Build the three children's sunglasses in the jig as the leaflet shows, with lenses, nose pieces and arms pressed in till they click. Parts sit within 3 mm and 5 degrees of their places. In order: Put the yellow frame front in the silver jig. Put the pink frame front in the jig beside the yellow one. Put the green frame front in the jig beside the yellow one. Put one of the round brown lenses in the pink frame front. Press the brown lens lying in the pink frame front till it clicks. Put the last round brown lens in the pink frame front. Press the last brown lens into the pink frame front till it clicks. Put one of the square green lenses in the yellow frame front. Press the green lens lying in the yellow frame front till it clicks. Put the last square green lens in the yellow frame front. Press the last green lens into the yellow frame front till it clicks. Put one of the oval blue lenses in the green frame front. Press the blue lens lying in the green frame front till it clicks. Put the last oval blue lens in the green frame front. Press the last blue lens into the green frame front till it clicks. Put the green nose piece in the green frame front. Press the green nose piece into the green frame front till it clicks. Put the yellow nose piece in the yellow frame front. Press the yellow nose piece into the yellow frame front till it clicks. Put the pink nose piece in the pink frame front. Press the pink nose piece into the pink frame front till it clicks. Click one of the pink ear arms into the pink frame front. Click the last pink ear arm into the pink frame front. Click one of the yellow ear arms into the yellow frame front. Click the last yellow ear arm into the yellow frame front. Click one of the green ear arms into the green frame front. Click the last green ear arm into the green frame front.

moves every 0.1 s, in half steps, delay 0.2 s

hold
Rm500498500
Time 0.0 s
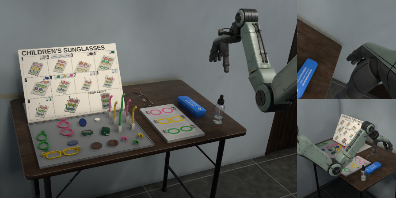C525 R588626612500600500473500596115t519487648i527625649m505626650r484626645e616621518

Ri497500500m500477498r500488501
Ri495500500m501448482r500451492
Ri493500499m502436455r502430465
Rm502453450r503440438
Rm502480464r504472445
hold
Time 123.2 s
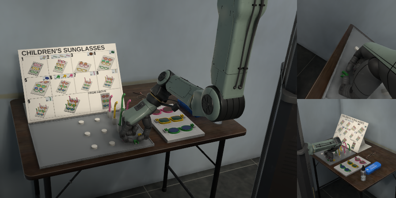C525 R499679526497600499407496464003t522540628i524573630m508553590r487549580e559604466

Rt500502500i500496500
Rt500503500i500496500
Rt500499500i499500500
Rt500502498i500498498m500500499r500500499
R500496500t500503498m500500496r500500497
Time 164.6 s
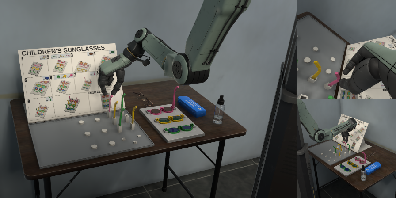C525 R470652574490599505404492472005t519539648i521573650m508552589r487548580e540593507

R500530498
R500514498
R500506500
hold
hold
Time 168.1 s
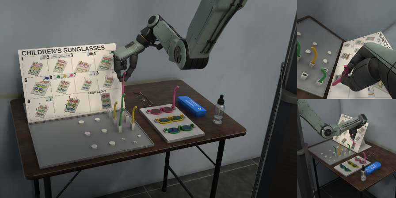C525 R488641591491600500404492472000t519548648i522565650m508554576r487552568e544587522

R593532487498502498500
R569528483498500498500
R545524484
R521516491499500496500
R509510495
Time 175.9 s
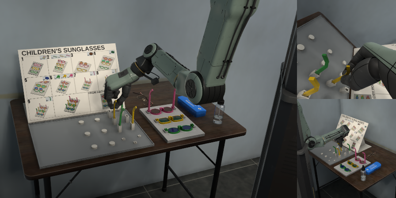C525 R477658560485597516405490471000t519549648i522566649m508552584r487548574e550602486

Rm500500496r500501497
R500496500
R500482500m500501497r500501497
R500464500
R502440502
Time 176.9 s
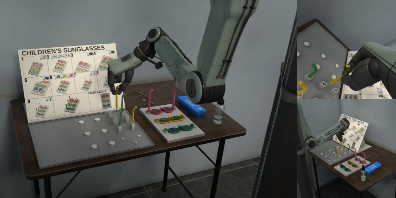C525 R481641561485597517405490471000t519549648i522566649m508554576r487551568e550601487

R624520537496502497500
R624524539496500497500
R624524539496500497500
R624524539497502495500
R620526537497502495500
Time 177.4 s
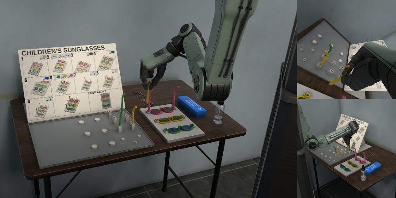C525 R517640572485598514404489472000t519549648i522566649m508554576r487551568e558600494

R608528533497500495500
R583528526497500495500
R556526518
R529520508
R512512504
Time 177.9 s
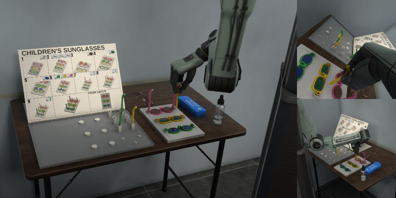C525 R544648580486598511404489474000t519549648i522566649m508554576r487551568e566597503

hold
hold
hold
R509512493497502504500t506528487
R516524490495502507500
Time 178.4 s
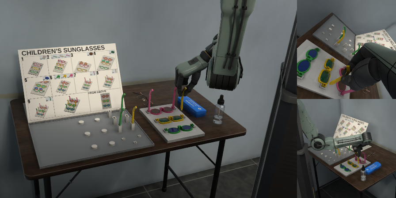C525 R547650581487599511404491474000t519549648i522566649m508554576r487551568e566597504

R511522493
R504512499
R500512500500500500500
R498514498
R500510498
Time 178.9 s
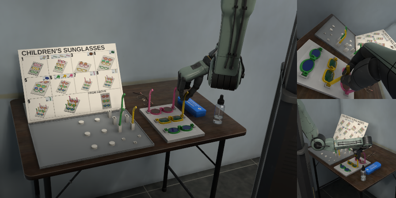C525 R549654579484598509404487475000t520549648i522566649m508554576r487551568e567597504

hold
hold
hold
R500506500
R500512500
R500518500
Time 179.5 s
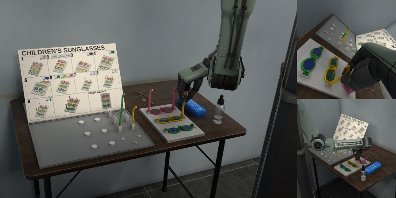C525 R549656579484598509404487475000t520549648i522566649m508554576r487551568e567596504

R500524500
hold
R498520498t504527488
hold
hold
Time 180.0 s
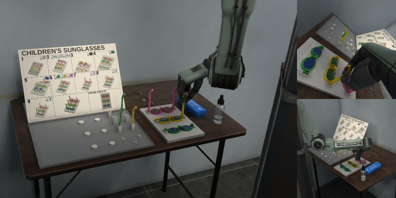C525 R549657580483598509404486474000t519550647i522567649m508554576r487551568e568596504

R498512498t502514495i503485495
R500506498500500500500t501500500i500499500
R500504500i500501500
Rt500499500
Ri500500499
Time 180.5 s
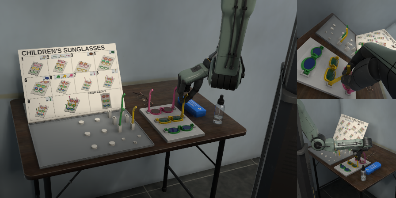C525 R549657579483598509404486474000t519549648i522567650m508554576r487551568e568596504

Rt500499500i500500499
Rt500495500i499504500m500500501r500500501
Rt501491500i499507500m500501504r500498506
Rt501491500m500498508r500499506
R500498500t501497501i500501501m500498509r500499506
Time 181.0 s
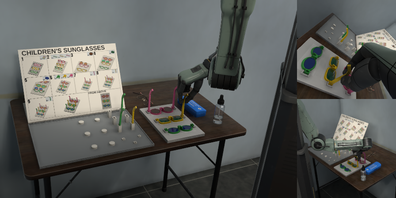C525 R549657579483598509404486474000t519546648i522570649m508554576r487551568e567597504

R500480500i500497501r500499506
R498456500r500499505
R492430501m499500503r500499504
R479416505
R446426513500500498500m500500503
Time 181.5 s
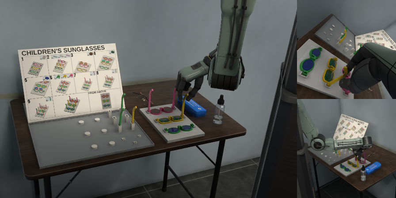C525 R549653580484598509404486475004t520540649i521573651m508553586r487549578e567597503

R413450516
R390480507m500500501
R383504496498498500500
R386516474500498498500
R391520455
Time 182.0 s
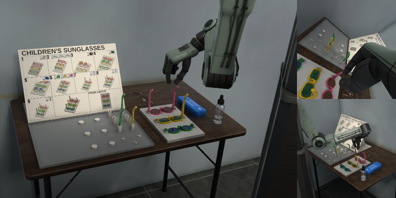C525 R528637582485599509404488474003t520540649i521572650m508552589r487548579e560597505

R404520432502500500500
R419520416500500500500
R434522408500500500500
R450524410
R468526427
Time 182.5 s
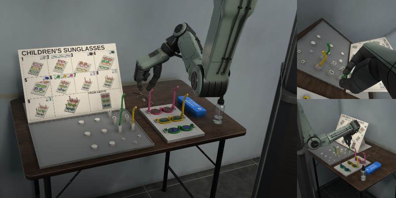C525 R504642568488599509404491474003t520540649i521572650m508552589r487548579e554600493

R481524449500498500500
R491518475
R497512492
hold
hold
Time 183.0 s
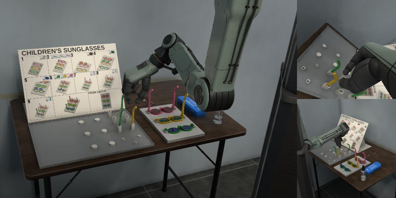C525 R496648551489599510404492473003t520540649i521572650m508552589r487548579e555603478

hold
R500520498
R500538498500498502500
R500544498
R500540500
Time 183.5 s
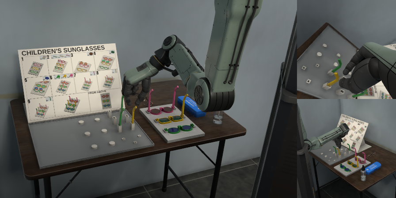C525 R496651551488599509404491473003t520540649i521572650m508552589r487548579e556603477

R500530500
R500516498
R500506500
hold
hold
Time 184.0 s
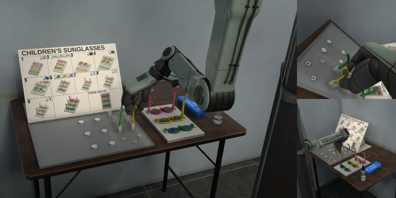C525 R496659551487599509404490472003t520540649i521572650m508552589r487548579e556603477

hold
Rt500504500i501496500
Rt500505500i501494500
Rt500505500i501494500
Rt500505500i501494500
Rt499505500i500495500
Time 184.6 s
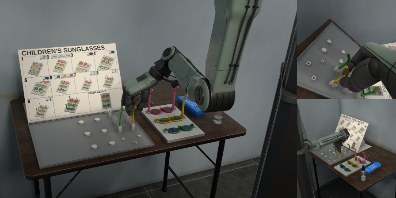C525 R496659551488599509404490472000t520544649i522567651m508552589r487548579e556603477

Rt501511496i502488495m500500499r500500499
Rt502522491i504477490m500500496r500500496
Rt504531485i506469484
R500496500t504530486i506470485m500500496r500500496
R500488500t505530487i506469485m500500496r500500497
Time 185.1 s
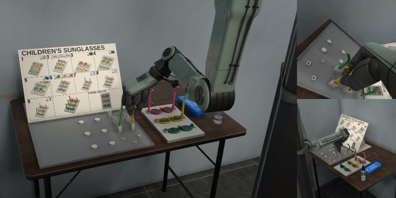C525 R496659551488599509404491472000t519547648i522564650m508553586r487548576e556603477

R500486500m500500496r500500497
Rm500500496r500501497
hold
Rm500500496r500501497
hold
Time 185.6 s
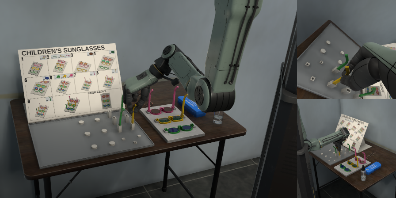C525 R496657551488599509404490472000t519547648i522564650m508553581r487549572e556603477

R500492500m500500497r500501497
R500476500m500501498
R502454502
R505432505r500501499
R526434520496502499500
